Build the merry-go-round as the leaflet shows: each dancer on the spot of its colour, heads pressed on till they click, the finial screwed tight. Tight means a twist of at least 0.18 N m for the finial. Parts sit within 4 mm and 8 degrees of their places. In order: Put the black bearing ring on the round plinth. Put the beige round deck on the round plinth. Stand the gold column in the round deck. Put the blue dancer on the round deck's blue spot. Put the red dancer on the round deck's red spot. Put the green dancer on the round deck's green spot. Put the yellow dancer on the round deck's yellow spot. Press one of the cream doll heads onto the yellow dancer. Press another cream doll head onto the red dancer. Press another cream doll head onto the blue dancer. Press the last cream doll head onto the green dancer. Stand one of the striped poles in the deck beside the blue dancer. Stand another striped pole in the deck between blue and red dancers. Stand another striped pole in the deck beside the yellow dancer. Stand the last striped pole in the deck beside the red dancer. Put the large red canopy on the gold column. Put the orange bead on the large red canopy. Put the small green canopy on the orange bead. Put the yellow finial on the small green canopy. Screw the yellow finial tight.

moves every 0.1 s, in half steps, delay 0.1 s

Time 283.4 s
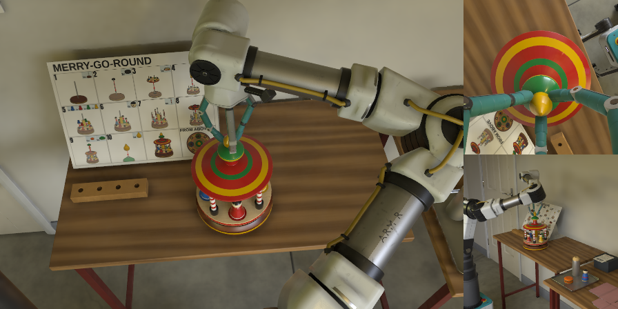C554 R494679390500600500416500446022t500483699i515508698m484509698e573621346

R497496495500644500500
R498496497500644500500
R496498498500644500500e499482491
R496498498500644500500
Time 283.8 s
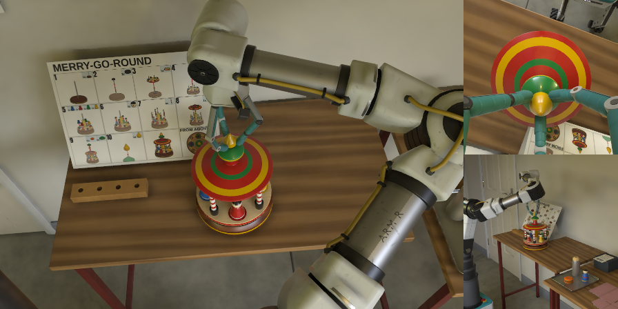C554 R494679390500600500402500520022t500483699i515509698m484509699e573617345

R496496498500644500500e497474488
R496496498500644500500
R496496498500644500500
R496498498500644500500e497476488
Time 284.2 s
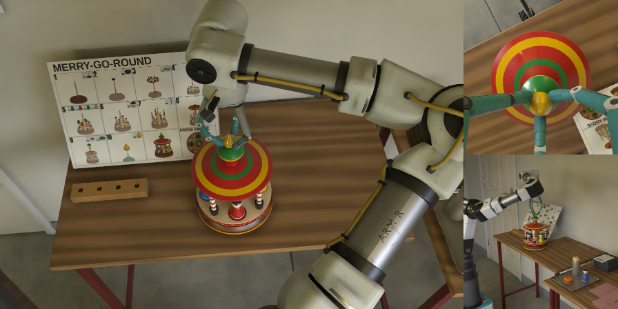C554 R494679390500600500444500583022t500483699i515508698m484509699e572613343

R496498498500644500500
R496496498503644501500
R497496499503644501500e498476485
R497496499500644500500
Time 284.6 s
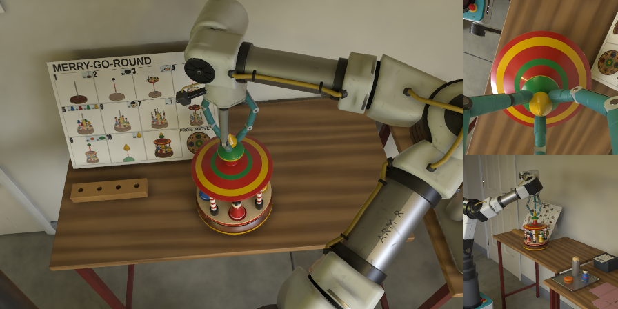C554 R494679390500600500519500598022t500483699i515509698m484509699e571609342

R497498499500644500500
R497498499500644500500e493472485
R497496499500644500500
R499496498502638499500
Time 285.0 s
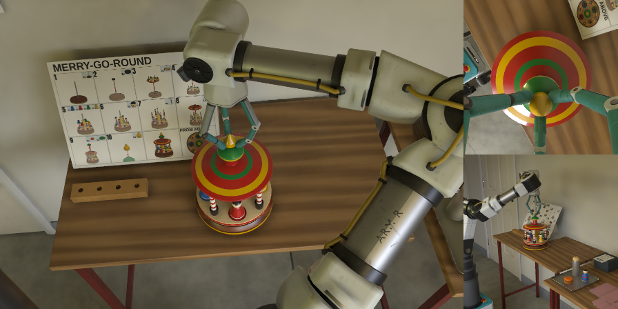C554 R494679390500600500582500557022t500483699i515509698m484509699e570605340

R499496498502602499500e496478486
hold
hold
Rm518490493
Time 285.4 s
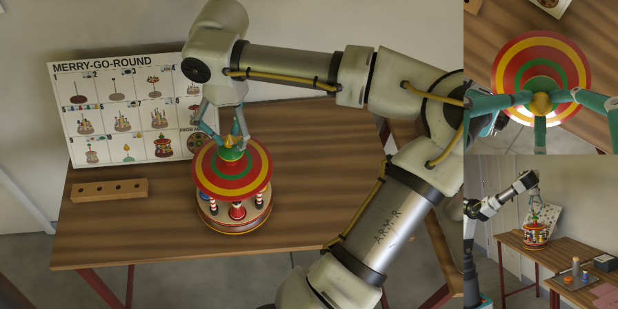C554 R494679390500600500600500508022t500483699i515509698m484509699e568601338

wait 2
Rt500508498i488494496m513492495
Rt500503500i496498499m504497499
Rt500499500i501500500m499500500
Ri501501500m499501500
Rt500498500i501501500m499501500
Rt500498500i502501500m499501500
Rt500497500i502501500m498501500
Ri502501500
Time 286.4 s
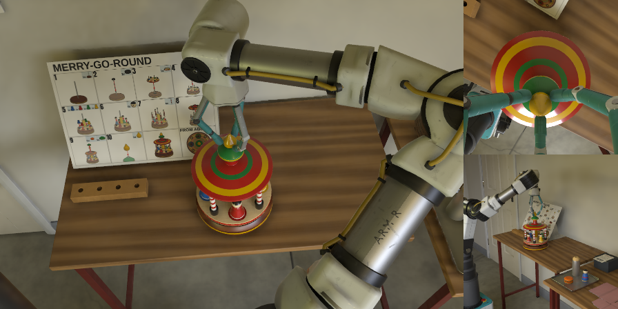C554 R494679390500600500600500507029t500479699i518510699m481511699e568600337

Rt500498500i502501500
Ri502501500m499501500
R499498498500494500500t500499500
R498498497500456500500t500499500
R498498497500414500500
R498498497500378500500e513532513
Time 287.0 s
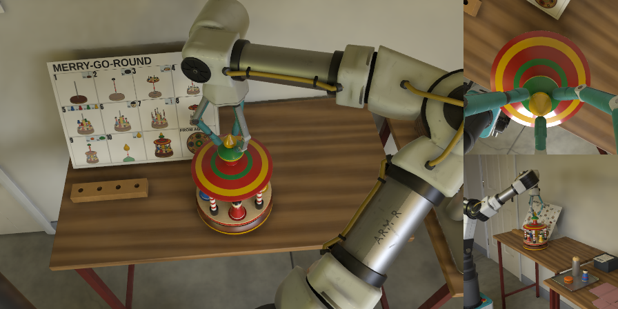C554 R494679390500600500599500512035t500476699i520512699m479512699e568601337

R499498498500362500500
R499498498500356500500
R499498498500352500500e511534514
R498498497500352500500
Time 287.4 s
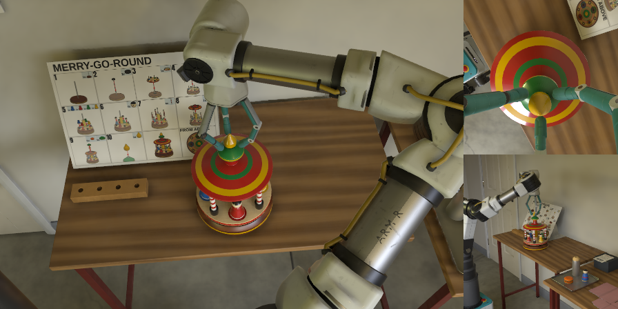C554 R494679390500600500569500572035t500476699i520512699m479512699e570606340

R498498497500352500500
R498498497500352500500e508532514
R499498498499352498500
R499498498500352500500
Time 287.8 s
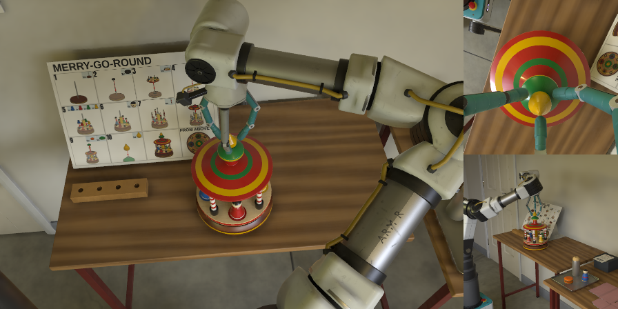C554 R494679390500600500497500600035t500476699i520512699m479512699e571611342

R498496497500352500500e506526510
R498498497500350500500
R498498497502350499500
R498498497502352499500e504524510
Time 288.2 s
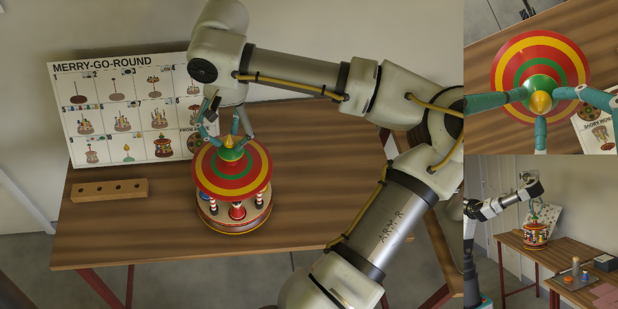C554 R494679390500600500426500567035t500476699i520512699m479512699e572615344

R499498498500352500500
R499496498500352500500
R498498497499352498500e502524511
R498498497502352499500
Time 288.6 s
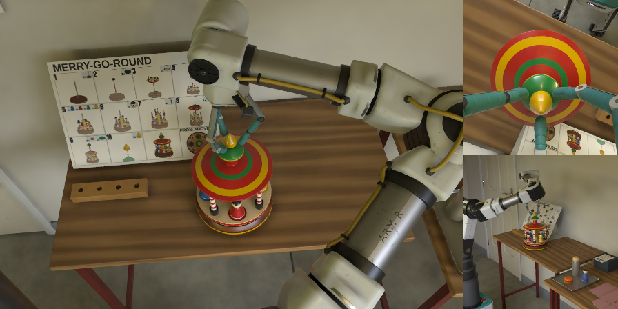C554 R494679390500600500400500493035t500476699i520512699m479512699e573618345

R498498497502352499500
R498498497500350500500e504524507
R499498498500350500500
R499498498500352500500
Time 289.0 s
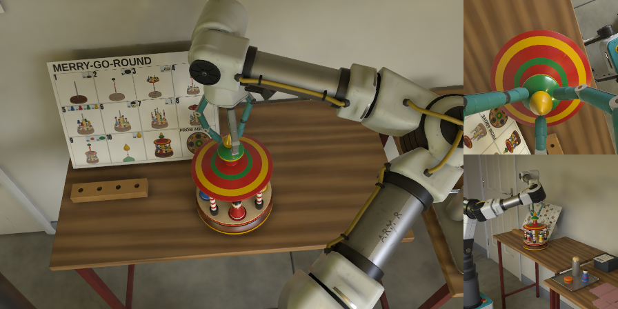C554 R494679390500600500435500424035t500476699i520512699m479512699e573622347

R498496497500352500500e502524508
R498498497502352499500
R498496497502352499500e503520505
R498498497502352499500
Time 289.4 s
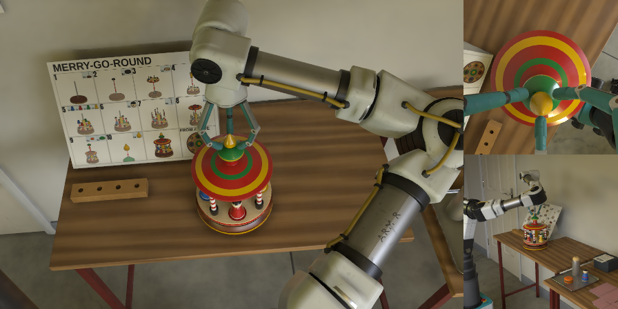C554 R494679390500600500510500401035t500476699i520512699m479512699e573625348

R499498498500358500500e500520507
R499498498500396500500
R499498498500438500500
hold
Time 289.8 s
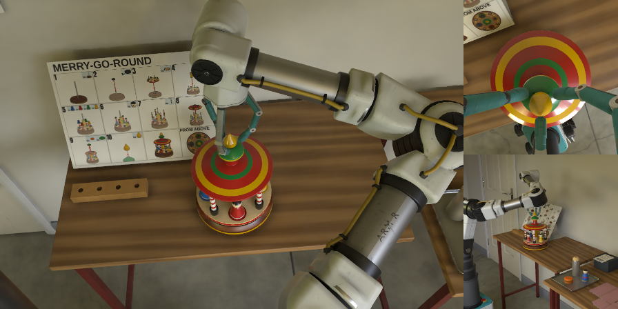C554 R494679390500600500575500434035t500476699i520512699m479512699e573628349

R498498497
hold
hold
Rt500502500i499499500m502499500
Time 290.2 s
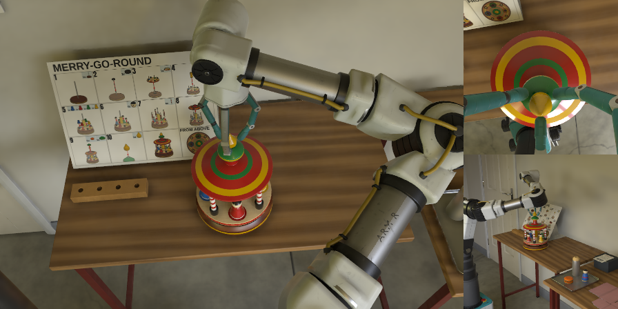C554 R494679390500600500582500443035t500476699i520512699m479512699e573628350

Rt500504500i497498500m504498500
Rt500504500
Rt500504500i497498500m504498500
Rt500504500i497498500m504498500
Rt500500501i497498500m499500500
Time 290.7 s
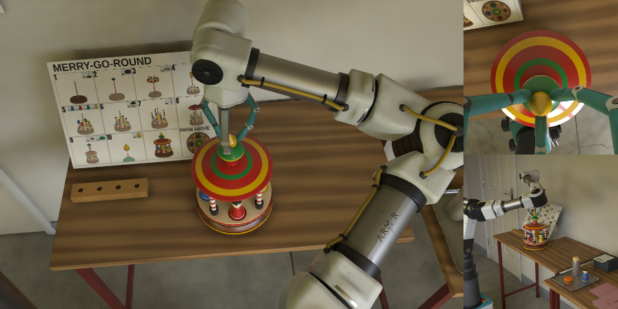C554 R494679390500600500582500443026t500481699i517509699m483510700e573628350

Rt500501500i498499500m503498499
Rt500507497i492496497m510494496
Rt500511496i489494496m514492495
Rt500509497m512493496
R498496497500508500500
R498496497500544500500
R498496497500588500500e501488494
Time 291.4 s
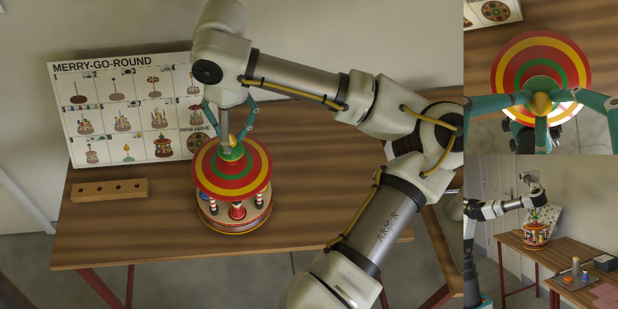C554 R494679390500600500581500441023t500482699i516509699m484510699e573629350

R498496497500622500500
R498496497500638500500
R499496498500644500500e504484491
R499496498500648500500i488496496m510491496
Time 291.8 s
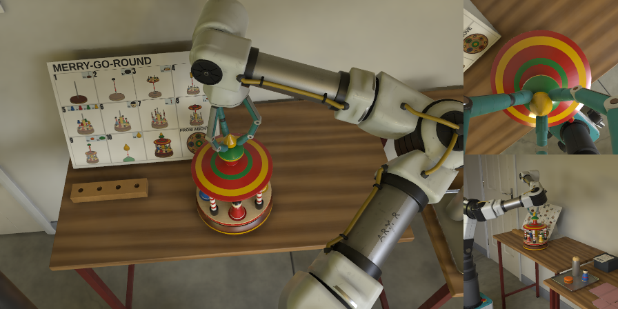C554 R494679390500600500532500405023t500482699i516508699m485510699e573627349

R498496497500648500500e501478490
R498496497500648500500
R498496497500648500500e503480489
R496498498500648500500
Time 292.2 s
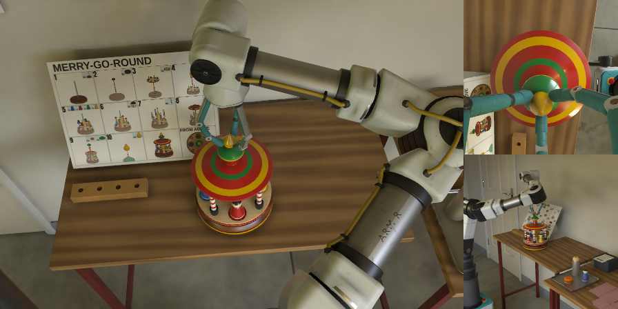C554 R494679390500600500454500411023t500482699i516508699m485510699e573623347

R496496498500648500500e499480491
R496496498500648500500
R497496499500648500500e498476489
R499496498500650500500t500510497i486495496m511490496
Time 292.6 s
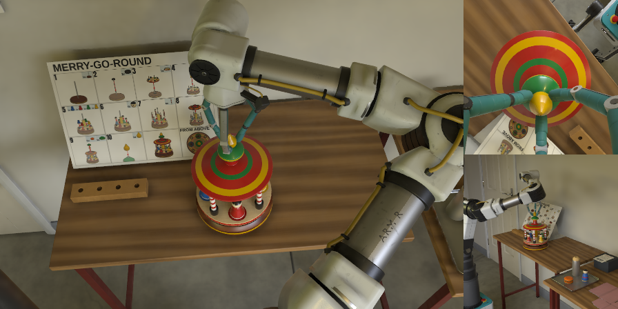C554 R494679390500600500404500471023t500482699i516508699m485510699e573620346

R499496498500650500500t500512497i484494495m513489495
R499496498500648500500t500513496i483493494m514488494e498478489
R499498498500648500500
R499496498500648500500
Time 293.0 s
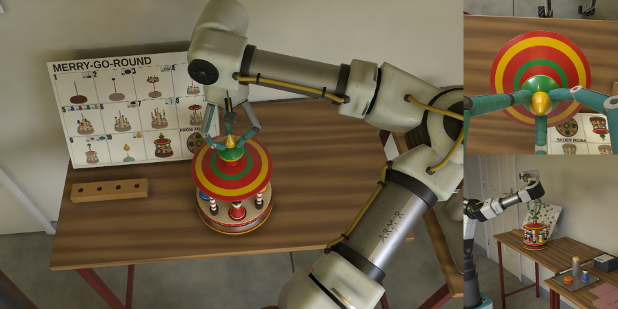C554 R494679390500600500412500548022t500482699i516508699m485509699e572616345

R499498498502648499500e499476487
R499496498500648500500t500511496i486495495m512490495
R499496498500648500500t500509497i487496496m510491496
R499496498500650500500t500511497i485495495m512489495e498474485
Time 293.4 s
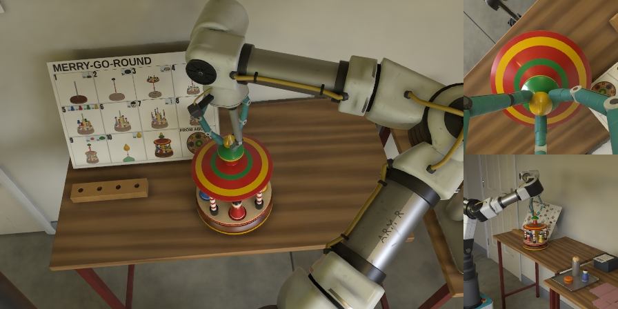C554 R494679390500600500473500596023t500482699i515508699m485509699e572612343

R499496498500650500500t500509497i489497496m509491496
R498496497502648499500t500510497i488496496m510491496
R498496497502648499500t500511496i486495495m512490495e495472484
R498496497502648499500t500509498i489496497m510492497
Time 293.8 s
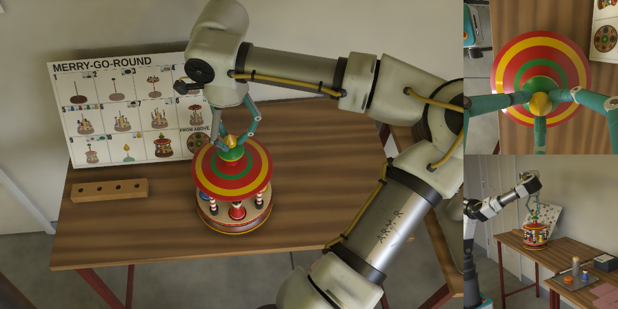C554 R494679390500600500551500586023t500482699i515509699m484509699e571608341

R499496498500648500500e492468484
R499496498500642500500m511491496
R499498498500604500500i489495496
hold
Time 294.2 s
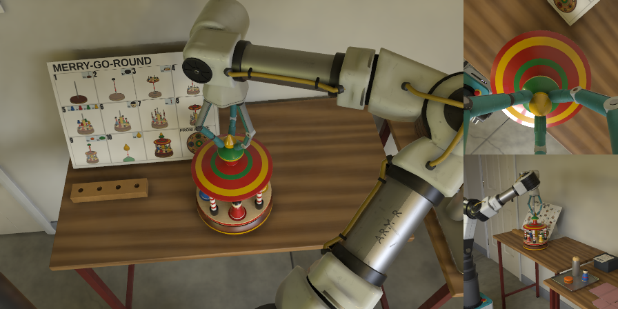C554 R494679390500600500597500525023t500482699i515509699m484509699e569603338

R498496497500526500500
hold
hold
hold
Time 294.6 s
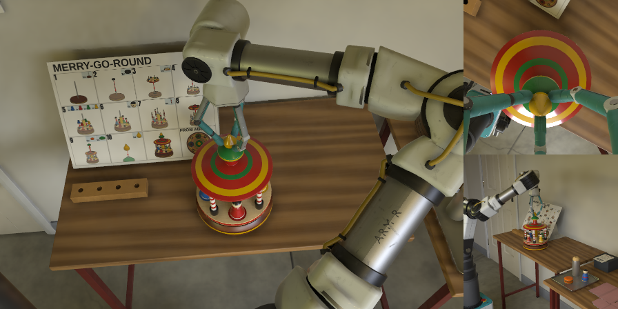C554 R494679390500600499600500508023t500482699i515509699m484509699e568601338

Rt500507498i492496497m508494497
Rt500502499i497499499m503498499
Rt500499500i501500500m499500500
Rt500499500i501501500m499500500
Rt500498500i501501500m498501500
Rt500498500i502501500m498501500
Rt500497500i503502500m497502500
Rt500497500
Ri502501500
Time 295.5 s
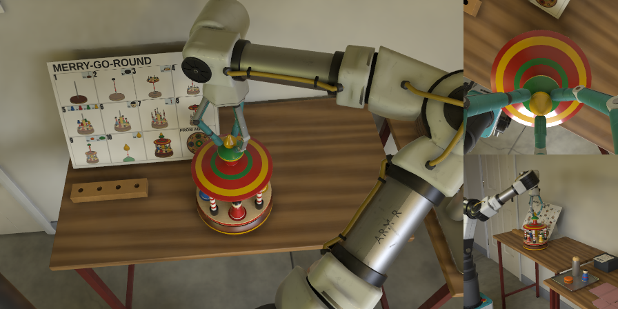C554 R494679390500600500600500508031t500478699i519511699m480511700e568601338

hold
R499498498502494499500
R499498498502456499500
R498498497500412500500i501500500e510522508
